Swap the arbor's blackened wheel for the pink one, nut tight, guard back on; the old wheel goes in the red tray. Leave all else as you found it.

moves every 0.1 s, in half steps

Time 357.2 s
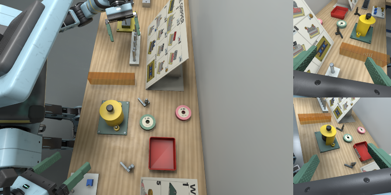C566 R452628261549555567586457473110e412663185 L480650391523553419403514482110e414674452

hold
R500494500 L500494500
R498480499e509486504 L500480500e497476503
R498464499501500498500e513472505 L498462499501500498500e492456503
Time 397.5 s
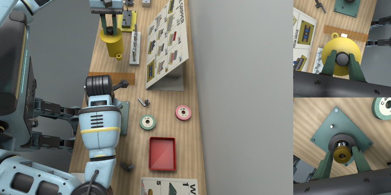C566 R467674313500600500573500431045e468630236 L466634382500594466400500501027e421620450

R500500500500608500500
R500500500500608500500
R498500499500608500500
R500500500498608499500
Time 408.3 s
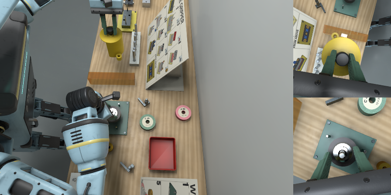C566 R467677313526595516554500416050e464635229 L466634382500594466400500501027e421620450

hold
R500498500500500500460
R500498500500500500460
R500500500500500500460
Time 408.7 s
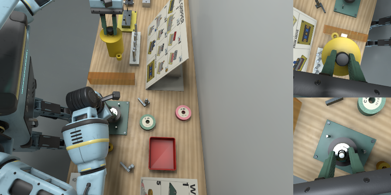C566 R467677313526595516554500416029e464635229 L466634382500594466400500501027e421620450

R500500500500500500471
R500498500
R500480500
R500460500
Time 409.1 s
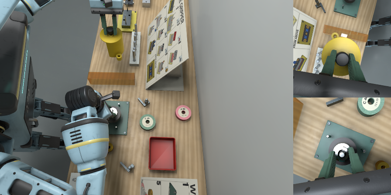C566 R467674313526595516554500416029e464634229 L466634382500594466400500501027e421620450

R500446500
R501440498
R508444486500502500500
R517458468500506500500
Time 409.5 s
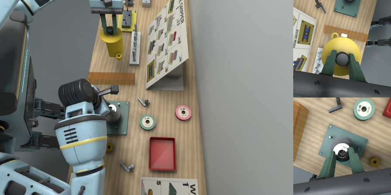C566 R469662311526595516553500415029e465627228 L466634382500594466400500501027e421620450

R531482444500512500500e472486448
R541506424500516500500e458498429
R547518415500518500500e450508426
R547524415500520500500e450512432
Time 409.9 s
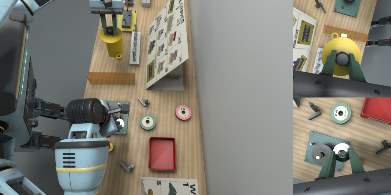C566 R478663294527595513542500409029e457627214 L466634382500594466400500501027e421620450

R545530421500520500500e452512444
R539544430500520500500e456516454
R528558451500520500500e469520470
R513572473500518500500e482528486
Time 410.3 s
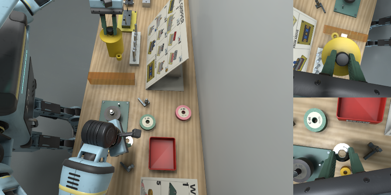C566 R486675281528595508527500404029e448630204 L466634382500594466400500501027e421620450

R504574489498516499500e493528497
R501570498500514500500e497526501
R500554500501510498500
R498536499501506498500
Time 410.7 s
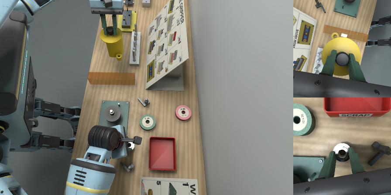C566 R486689280530595506518500402029e446636204 L466634382500594466400500501027e421620450

R497526501500502500500
R500520500
R500510500
hold
hold
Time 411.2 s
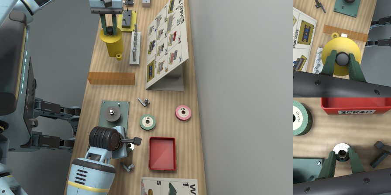C566 R486692281530595505518500402029e446638204 L466634382500594466400500501027e421620450

R500500500
hold
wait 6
R500500500500500500523
hold
